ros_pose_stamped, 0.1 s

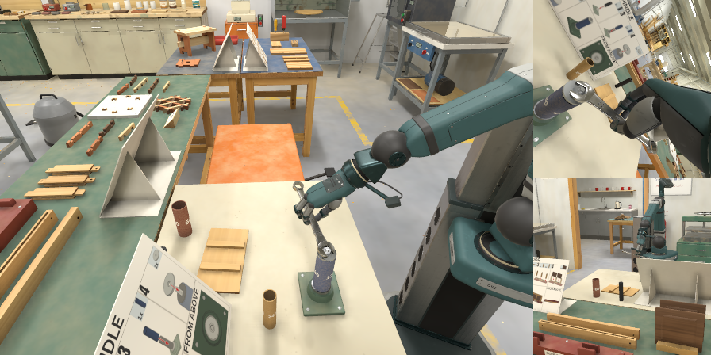R 243 -462 194, -14 -26 -96, 63 -77 11, 13, tips 15 32 124, 21 60 125, 4 61 125. Base. Camera 763 -353 695, -74 -32 -59, -39 92 -1
pose: {position: {x: 0.2428, y: -0.4617, z: 0.1937}, orientation: {x: 0.934, y: 0.324, z: -0.111, w: 0.099}}
gripper: {position: 0.0131}
thumb: {thumb_x: 0.0148, thumb_y: 0.0325, thumb_z: 0.1239}
index: {index_x: 0.0214, index_y: 0.0601, index_z: 0.1254}
middle: {middle_x: 0.0043, middle_y: 0.0610, middle_z: 0.1249}
base: {forward: 0.0000, left: 0.0000, turn_left: 0.000}

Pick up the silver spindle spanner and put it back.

pose: {position: {x: 0.2403, y: -0.4588, z: 0.1894}, orientation: {x: 0.944, y: 0.304, z: -0.094, w: 0.086}}
gripper: {position: 0.0001}
thumb: {thumb_x: 0.0188, thumb_y: 0.0465, thumb_z: 0.1189}
index: {index_x: 0.0204, index_y: 0.0491, index_z: 0.1214}
middle: {middle_x: 0.0045, middle_y: 0.0569, middle_z: 0.1230}
